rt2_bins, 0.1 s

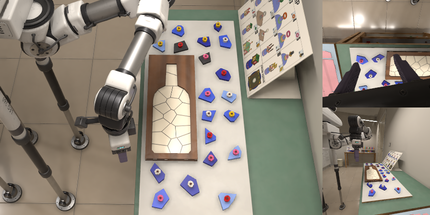R 515 -279 248, 0 0 -100, -33 94 0, 70. Base. Camera 680 -727 1246, -6 50 -86, 99 11 0

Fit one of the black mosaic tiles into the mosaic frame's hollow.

0 137 148 128 129 127 159 181 128 128 128
